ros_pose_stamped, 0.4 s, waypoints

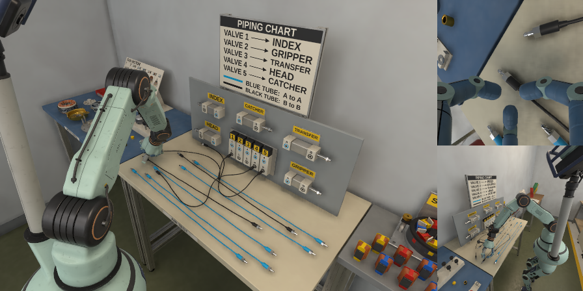R 419 431 32, -3 58 -82, 5 -81 -58, 24, tips 0 -20 133, 17 10 133, -17 10 133. Base. Camera -125 -561 799, 61 58 -55, 69 -72 0
pose: {position: {x: 0.4186, y: 0.4306, z: 0.0316}, orientation: {x: -0.952, y: -0.028, z: 0.005, w: 0.304}}
gripper: {position: 0.0242}
thumb: {thumb_x: 0.0000, thumb_y: -0.0200, thumb_z: 0.1325}
index: {index_x: 0.0173, index_y: 0.0104, index_z: 0.1325}
middle: {middle_x: -0.0172, middle_y: 0.0102, middle_z: 0.1325}
base: {forward: 0.0000, left: 0.0000, turn_left: 0.000}

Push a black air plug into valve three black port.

pose: {position: {x: 0.4175, y: 0.4462, z: 0.0076}, orientation: {x: -0.952, y: -0.027, z: 0.004, w: 0.304}}
gripper: {position: 0.0243}
thumb: {thumb_x: 0.0000, thumb_y: -0.0206, thumb_z: 0.1326}
index: {index_x: 0.0179, index_y: 0.0105, index_z: 0.1329}
middle: {middle_x: -0.0180, middle_y: 0.0104, middle_z: 0.1329}
base: {forward: 0.0003, left: 0.0000, turn_left: 0.000}
